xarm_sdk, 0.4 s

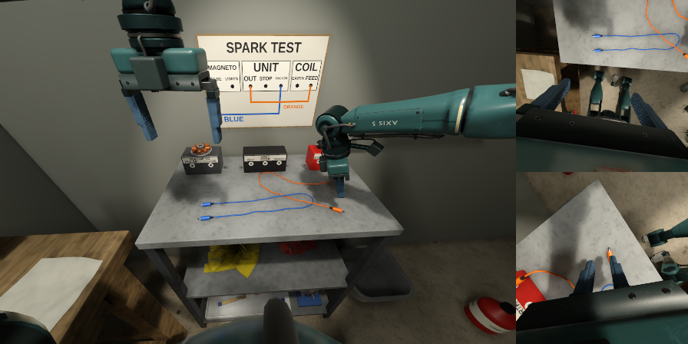R 513 -200 75, -7 -33 -94, -97 23 0, 27. L 383 164 293, 0 0 -100, 0 -100 0, 110. Camera 116 8 418, 80 7 -60, 9 -100 0
right.set_servo_cartesian([512.7, -199.5, 75.3, -179.8, -19.8, -103.2])
right.set_gripper_position(211)
left.set_servo_cartesian([383.3, 164.0, 293.3, 180.0, 0.0, 0.1])
left.set_gripper_position(850)

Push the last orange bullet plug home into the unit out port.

right.set_servo_cartesian([499.2, -195.8, 59.4, -179.7, -19.9, -106.4])
